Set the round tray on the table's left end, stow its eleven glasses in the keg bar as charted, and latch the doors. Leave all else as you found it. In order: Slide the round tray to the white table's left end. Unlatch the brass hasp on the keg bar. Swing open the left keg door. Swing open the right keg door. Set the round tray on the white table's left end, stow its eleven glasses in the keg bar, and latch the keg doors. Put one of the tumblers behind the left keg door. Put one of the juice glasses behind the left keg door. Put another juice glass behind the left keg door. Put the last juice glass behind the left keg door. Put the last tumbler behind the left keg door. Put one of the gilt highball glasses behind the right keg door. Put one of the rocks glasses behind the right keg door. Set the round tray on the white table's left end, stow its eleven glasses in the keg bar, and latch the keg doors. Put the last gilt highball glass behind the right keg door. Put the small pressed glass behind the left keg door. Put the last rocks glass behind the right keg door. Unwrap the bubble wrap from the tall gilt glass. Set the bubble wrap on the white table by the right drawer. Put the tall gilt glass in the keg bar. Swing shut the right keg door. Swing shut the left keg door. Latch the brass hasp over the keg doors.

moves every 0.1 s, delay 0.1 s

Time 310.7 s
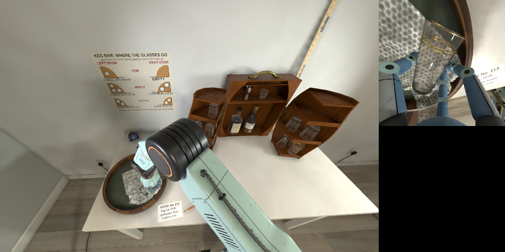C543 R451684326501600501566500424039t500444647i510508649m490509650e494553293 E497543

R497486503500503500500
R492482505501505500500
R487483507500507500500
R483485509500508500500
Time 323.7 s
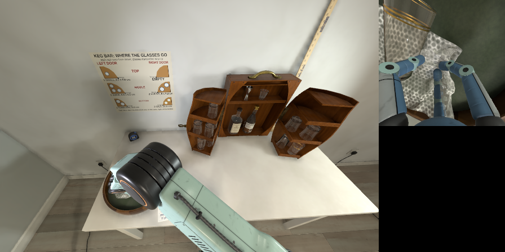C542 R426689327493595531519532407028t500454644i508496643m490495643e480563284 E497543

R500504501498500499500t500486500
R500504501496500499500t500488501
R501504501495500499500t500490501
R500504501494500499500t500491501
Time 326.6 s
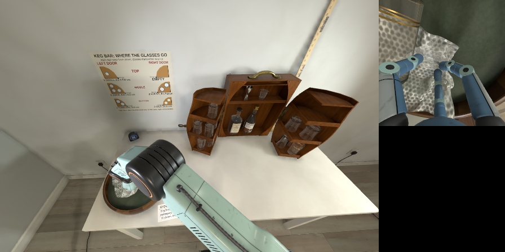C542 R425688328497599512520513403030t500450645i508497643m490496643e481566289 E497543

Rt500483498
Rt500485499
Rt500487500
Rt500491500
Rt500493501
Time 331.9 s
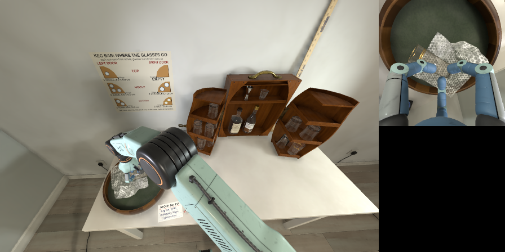C542 R426665334498600500405498468024t500480633i517510632m483510632e488558291 E497543

R503502495502532503500
R503501494502533504500
R503502494502533504500
R502501494502533504500
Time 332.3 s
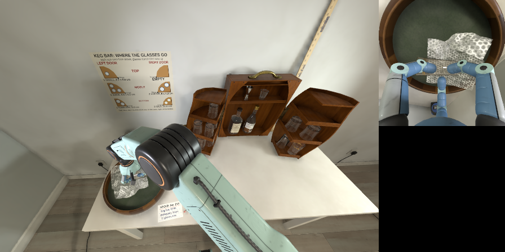C542 R428666332494600505401493516024t500480633i517510632m483510632e490553289 E497543

R502502494501533504500
R502501494501532505500
R502501495502531504500
R502502495502531504500
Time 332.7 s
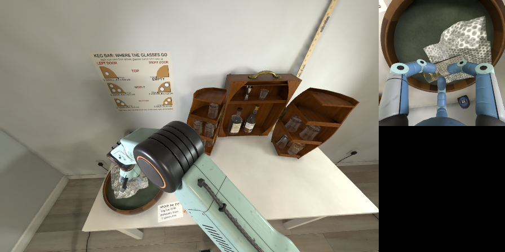C543 R428666330491599512421486559024t500480633i517510632m483510632e491549286 E497543

R502502495501530504500
R502503495501529504500
R501506496502525503500
R500510499501519503500
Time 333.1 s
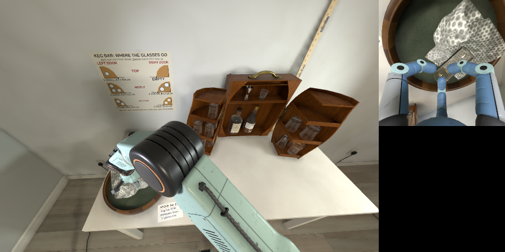C542 R429668328492598518452480586024t500480633i517510632m483510632e490548284 E497543

R499517501500512502500
R499522503500506501500
R499526504
R498522505
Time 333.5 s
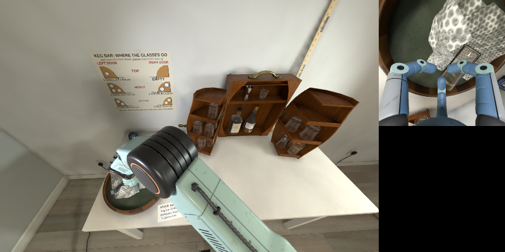C543 R429676329492598519463480591024t500480633i517510632m483510632e487554286 E497543

R499512503
hold
hold
R500500500
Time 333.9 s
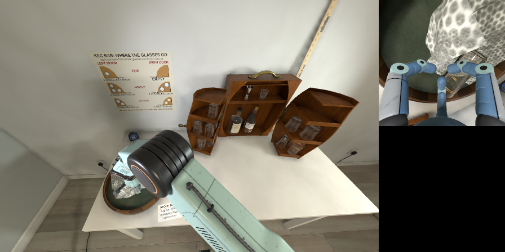C542 R428680330492598519463479591024t500480633i517510632m483510632e486556287 E497543

R500497500
R501490499
R502483497
R503481496
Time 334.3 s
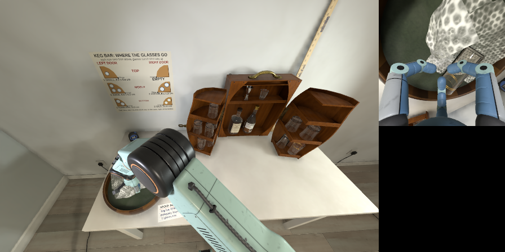C543 R429676329492598519463479591024t500480633i517510632m483510632e487553286 E497543

R502484497
R501492499
hold
hold
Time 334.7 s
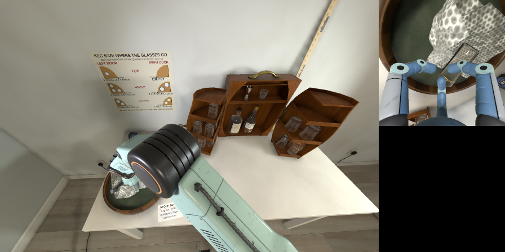C543 R429671328492598519463479591024t500480633i517510632m483510632e489550285 E497543

hold
Rt500499501i501500501m499501501
Rt500489509i510506509m490506509
Rt500470515i529516516m471517516
Rt500451513i540523514m460523514
Rt500456505i538522505m462522505
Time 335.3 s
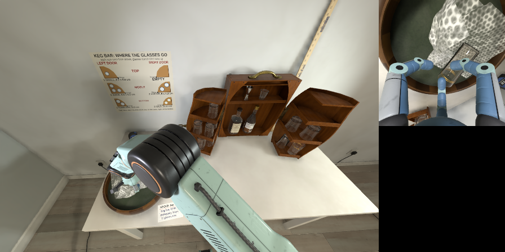C543 R429671328492598519463479591066t500459646i535521646m464521646e489550285 E497543

Rt500471499i528516498m472516498
Rt500485497
hold
hold
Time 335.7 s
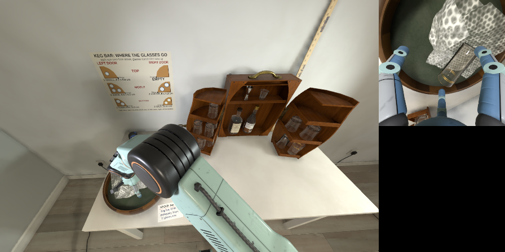C542 R429671328492598519463479591142t500419647i570540647m430540647e489550285 E497543

hold
Rt500505500i497498500m502499499
Rt500518505i483490505m514492504
Rt500526507i482490505m518490505
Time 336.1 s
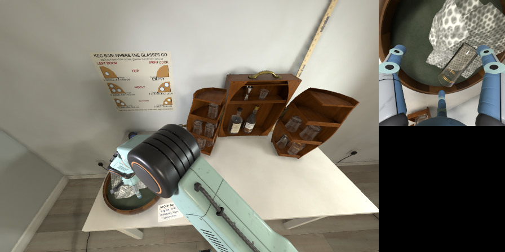C542 R429671328492598519463479591142t500421647i568539647m431540647e489550285 E497543

Rt500526505i482490504m518490504
Rt500526503i482490502m518490503
Rt500526500i482489501m518490501
Rt500521498i482490499m518490499
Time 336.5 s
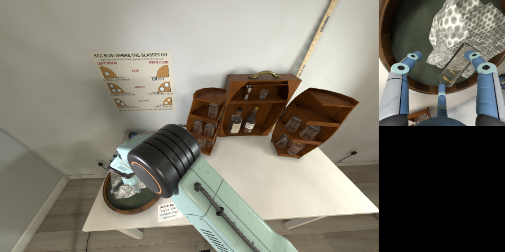C542 R429671328492598519463479591085t500455654i545526652m453527652e489550285 E497543

Rt500514497i483490498m518490498
Rt500511496i483490497m517490497
Rt500510495i485491496m516490496
Ri490494496m511493496
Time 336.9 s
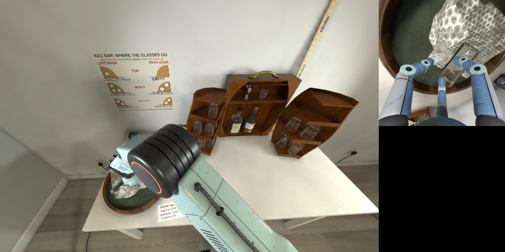C542 R429671328492598519463479591038t500476650i524514650m475515650e489550285 E497543

hold
R500501500t500502499i497498499m503498499
R499509502
R499517504t500501500
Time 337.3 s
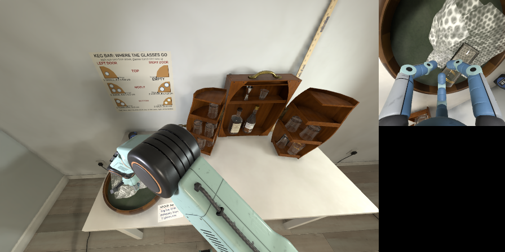C542 R429672328492598519463479591021t500481646i516509647m483509647e488552285 E497543

R498520504m501500500
R498520504
R499518504
R499516503
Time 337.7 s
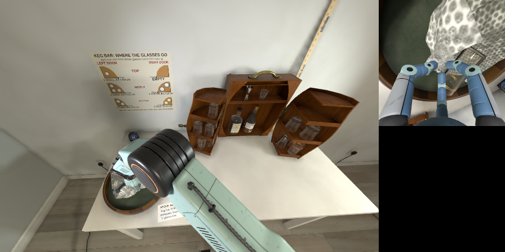C542 R429681330492598519463480591020t500482647i515509647m484509647e486558288 E497543

R499513503
R499510502
R499506501
hold
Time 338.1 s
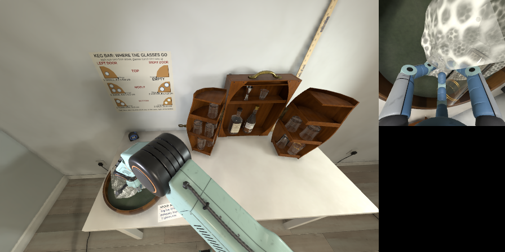C543 R428686331492598519463480591020t500482647i515509647m484509647e484561289 E497543

hold
hold
hold
R500502500
R500504500
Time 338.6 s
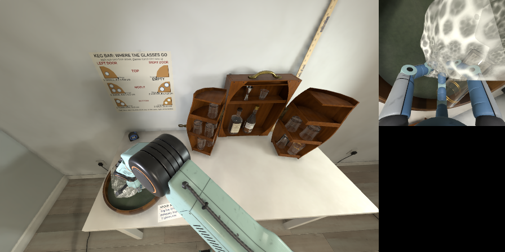C542 R428686331492598519463479591019t500482647i515509647m485509647e484562289 E497543

R500506500
R500507500
R500507500
R500507501
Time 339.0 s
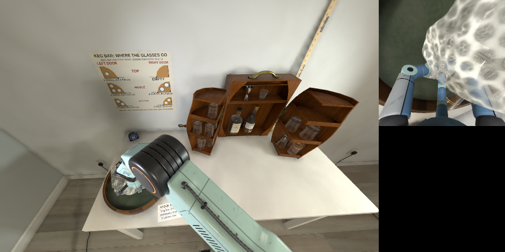C542 R428687331492598519463479591018t500485645i515509647m484509647e484562289 E497543

Rt500496502i501500500
hold
Rt500495503
Rt500494503
Rt500487503i507503500m495503500
R499505502501500500500t500472502i519510499m482510499
R499505503502500500500t500460501i528516498m473515498
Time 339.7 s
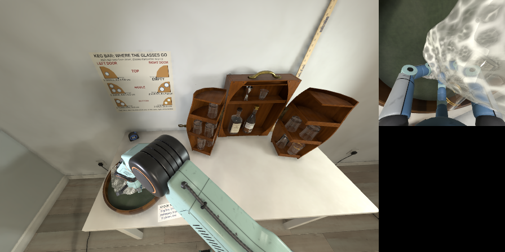C542 R428687332492598519463479591023t500483645i518510646m482510647e484563290 E497543

R500505502502500500500t500459501i527515498m481511500
R500505500502500500500t500462501i521513498m488508500
R500506500502500500500t500463501i513511499m494507500
R501506501502500500500t500463501m495508500
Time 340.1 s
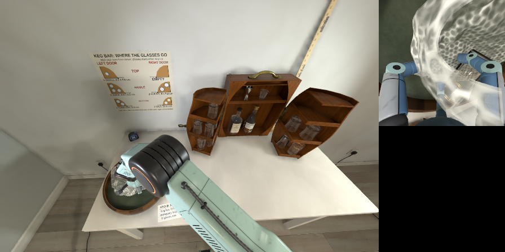C542 R427687333491597522463476590066t500466642i544520644m462518646e483562289 E497543

R500506501t500463502i505508501m496508501
R500506502501500500500t500463502i503508502
R500506502501500501500t500462501i501508502m498509501
R500507502501501501500i500508502
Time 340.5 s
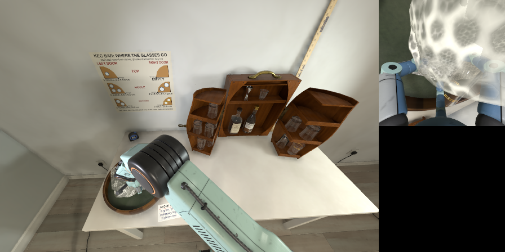C542 R427686334490596525463473589072t500461643i546519645m460518646e484562289 E497543

R500507502502501500500t500463501i498509502
R500507502502500500500i497511502m500510501
R499507503i496512502
R499507504502500500500t500466500i495513501
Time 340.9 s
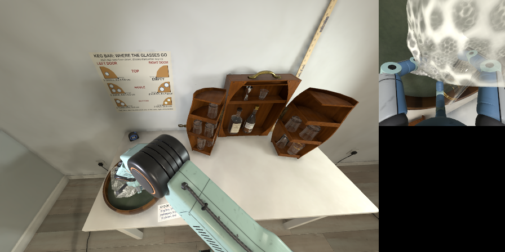C542 R426685335489596527464471589072t500458645i544516646m459517647e484561289 E497543

R499507504t500467500i495514501m501511500
R499507504502501501500t500469500i494515501m503515500
R499507505503501501500i495516501m504516500
R499506505t500471501i495517500m504517500
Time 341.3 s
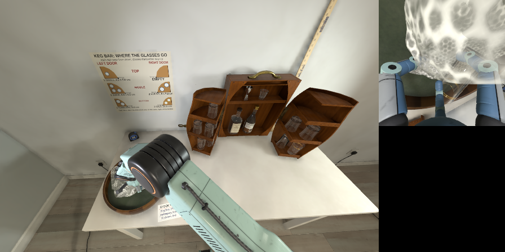C542 R426685336488595528464470588071t500456645i540516647m459516647e484561289 E497543

Rt500472501i496517500m504518500
Rt500472501i497518500m502516500
Rt500472500i497519499m502517499
Ri498519499m503517499
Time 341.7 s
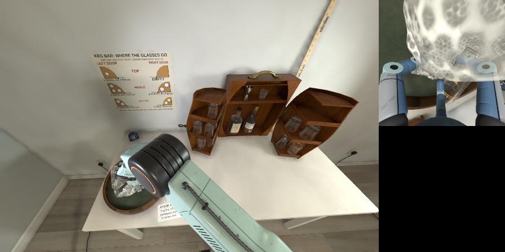C542 R426685336487595529464469588067t500459646i536519647m462518647e484561289 E497543

R500507502t500472500m503518499
Rt500472501
Ri501517500m501517500
Rt500472501i501516500m500516500
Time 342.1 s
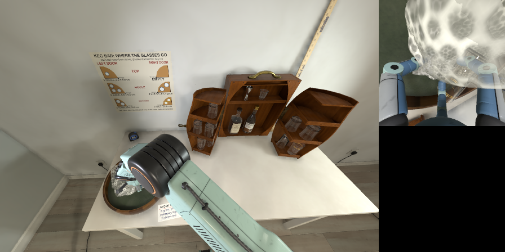C542 R426685336488595529464468588066t500460646i535523646m464522646e484561289 E497543

Ri502515500
hold
Ri503513500m499514500
Rt500471500
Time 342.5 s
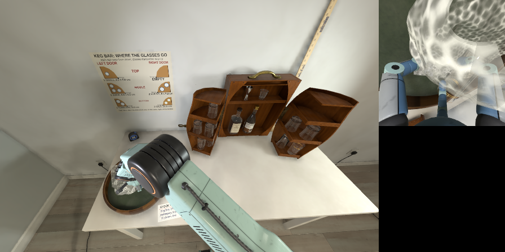C542 R426685336488595530465468588067t500460646i535524647m464523646e484561289 E497543

Ri504513500m498513500
Ri504512500
Rt500468499i508514500m494515500
R500506503501500500500t500454495i521520498m482521499
R499505504502500500500t500446492i529524496m474525497
R499506504t500444490i531525495m472526496
R499507504501500500500t500448488i527524493m474525493
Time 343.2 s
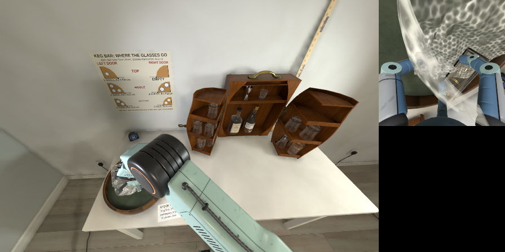C542 R425684337487594531465467587105t500439646i551534647m451534647e484561289 E497543

R500510503502500500500i504499500m495499499
R500508502t500486494i492487503m506487502
R500506502504500501500t500499500i489486504m509485503
R500505504t500505503i491491502m507490502
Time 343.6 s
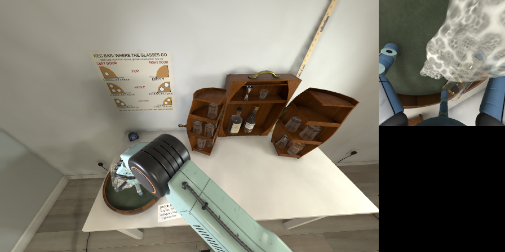C542 R425684338487595530464468588140t500408638i561538645m441538645e484561289 E497543

R500505504505500501500t500512506i495495501
R499505505t500516508
R498505507t500523509
R498504508506500502500t500527508
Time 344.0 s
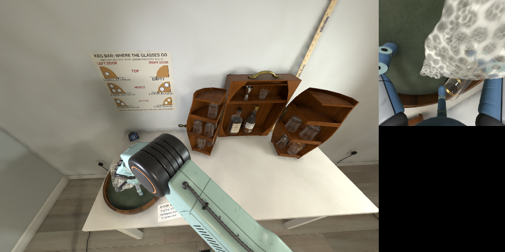C542 R425683338487595530464468588129t500408639i554531646m445532646e484561289 E497543

R498504509t500531507
R497505508t500531505
Rt500527501i500501500
Rt500518499
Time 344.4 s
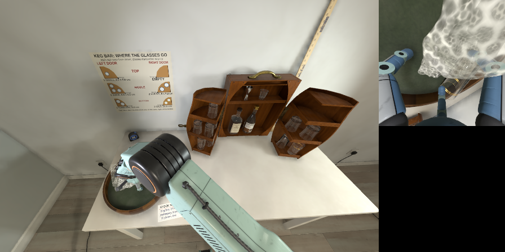C542 R425683340487594532464465587107t500441647i554531646m445531646e484562289 E497543

Rt500508499
Rt500492501
Rt500486501
Rt500486500
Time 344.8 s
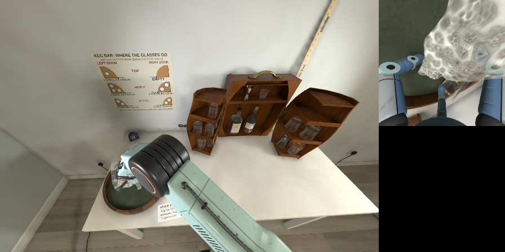C542 R424684341486593534465463586101t500450646i554532646m445531646e484562289 E497543

Rt500486500
Rt500491500
Rt500489500
R501503500t500487499
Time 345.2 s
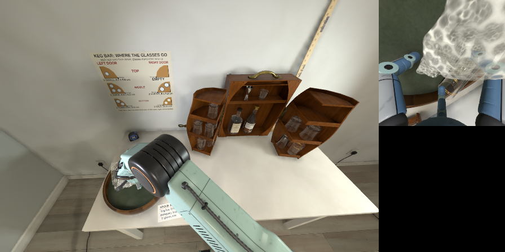C542 R424683341486593534465463586105t500444647i554532646m445531646e484562289 E497543

Rt500484498
Rt500483497
Rt500483497
Rt500487498
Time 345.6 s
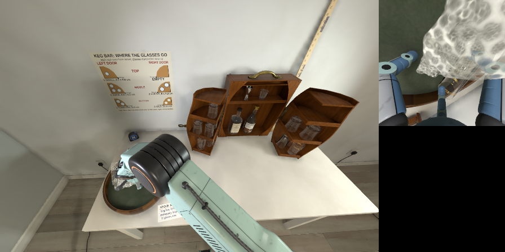C542 R424683341486593534465463586110t500437646i554532646m445531646e484561289 E497543

Rt500491499
Rt500496501
Rt500500502
Rt500503503
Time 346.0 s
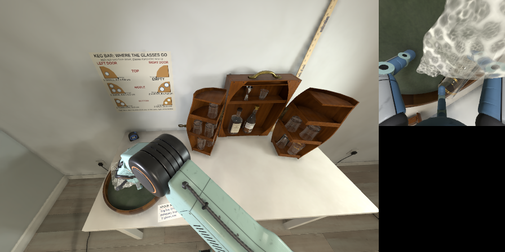C542 R424683341486593534465463586110t500436646i554532646m445531646e484561289 E497543

Rt500504503
Rt500502502
Rt500497501
R499503502t500500499i495497500m505497500
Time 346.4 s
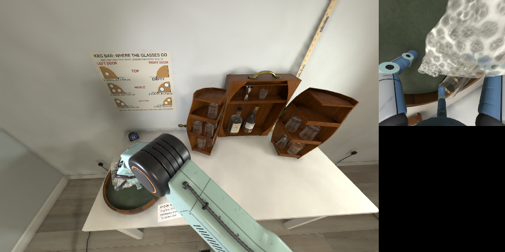C542 R424683340486593533465464586108t500439649i554532646m445531646e484561289 E497543

R500495501501501500500t500503498
R501485500500501499500
R501473500497500498500t500503499
R501467499495498497500
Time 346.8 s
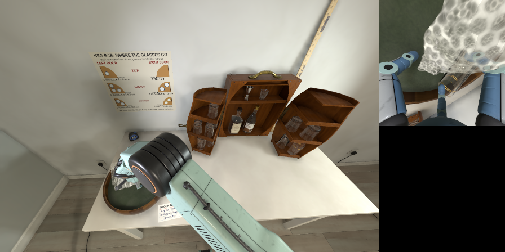C543 R425678340488594532465465587100t500441647i550529646m450529646e486557288 E497543

R500469498494494496500t500503500i492495500m508495500
R498474498494488494500t500499500i499499500m501499500
R496483500496481493500t500506500i493495500m508496500
R496490501498475492500t500500499i504502500m497502500
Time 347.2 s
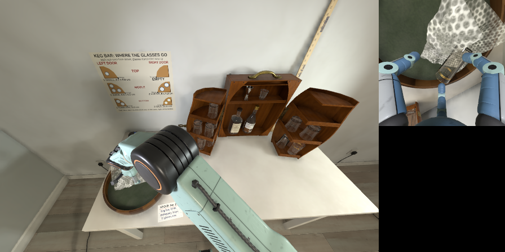C542 R425666339491597523451475584093t500443647i546527646m454526646e489553287 E497543

R496496502500472492500t500499500
R495497502500470493500m495503500
R495498502501470493500t500499500
R496498502501470492500
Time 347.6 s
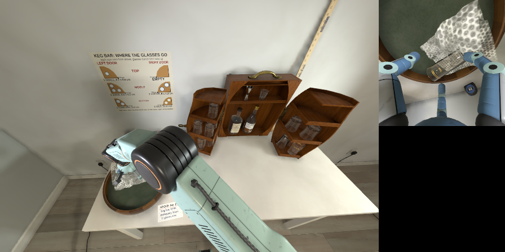C542 R423664340493598519419483556097t500443647i549528647m451528647e488555288 E497543

R496498502501469492500
R496498502501469492500
R496497502501470492500
R495497502501470492500
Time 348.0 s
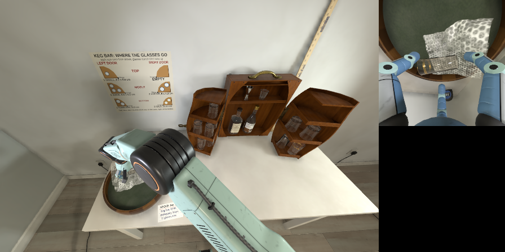C543 R421663341496598518401494514097t500443646i549528646m451528647e486558288 E497543

R495498502501469492500
R496499502501470493500
R496499502500470493500
R496500502499470493500
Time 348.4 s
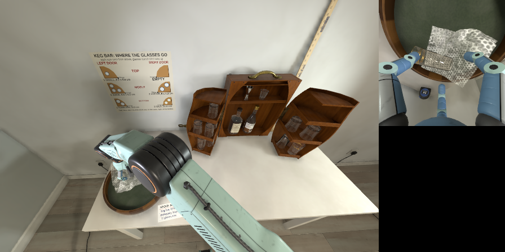C542 R420662342499598518405505469097t500443646i549528646m451528647e484561288 E497543

R495501502499469493500
R496501503499470493500
R496501503498470493500
R496502503498469494500
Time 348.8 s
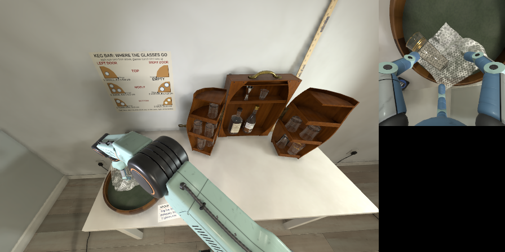C542 R418662343502599516430513430097t500443646i549528646m451528647e482565289 E497543

R496502502498469494500
R496502502498469494500
R495501502498470494500
R495502502499470493500
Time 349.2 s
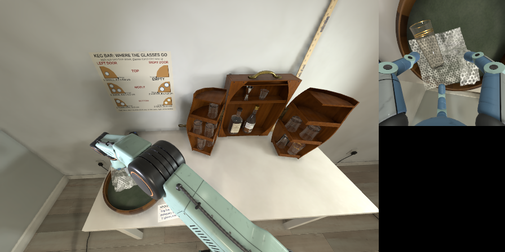C542 R416662344504599514471515406097t500443646i549528646m451528647e481570290 E497543

R495502502499470493500
R496502502498469494500
R496501502498470494500
R497502502498473494500
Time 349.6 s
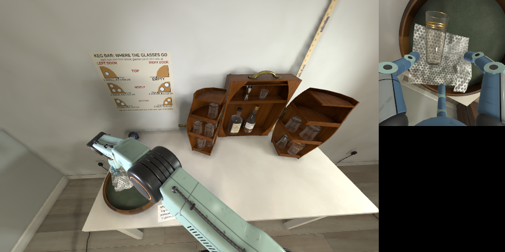C542 R414663345508599514517513402097t500443646i549528646m451528647e478576290 E497543

R498501501499484496500
R499501501500494499500
hold
hold
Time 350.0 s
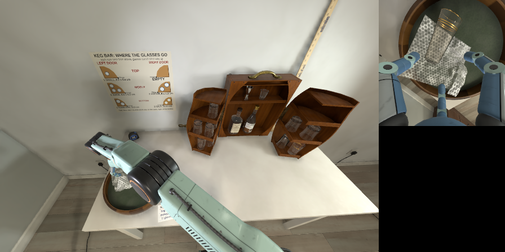C542 R413664345509598515537511408097t500443646i549528646m451528647e478578290 E497543

Rt500492500i490494500m510494500
Ri486492501m514492501
Ri487493501m513493501
Ri488493500m512493500
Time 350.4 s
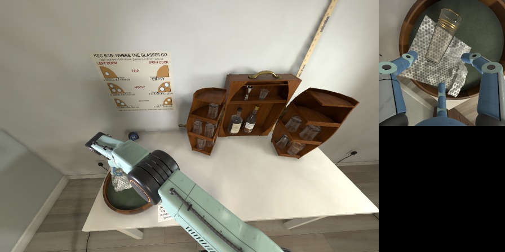C542 R413664345509598515537511408087t500436646i540523647m461523647e478578290 E497543

Ri488493500m512493500
Ri488493499m512493499
hold
hold
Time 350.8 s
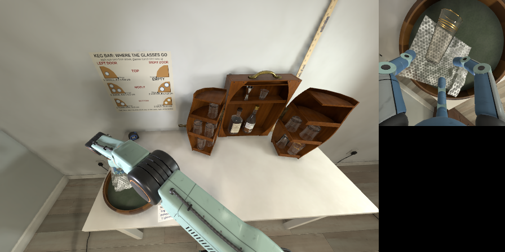C542 R413664345509598515537511408066t500435646i526515647m474515647e478578290 E497543

hold
hold
R503513502500498499500
R505526503501496498500
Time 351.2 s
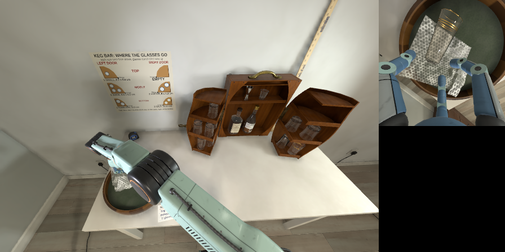C542 R414665346509598515538510408062t500435646i523513646m477513647e477579290 E497543

R504531504501497498500
R503529503501498499500
R502526503
R502522502
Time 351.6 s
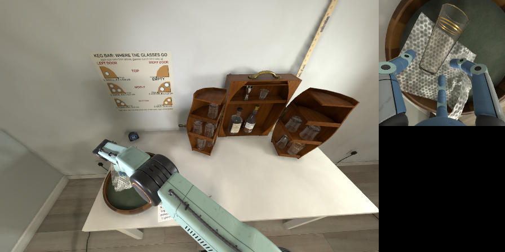C542 R415678347511598517541511410062t500435646i523513646m477513647e476587292 E497543

R501518501
R500513501
R500507501
hold
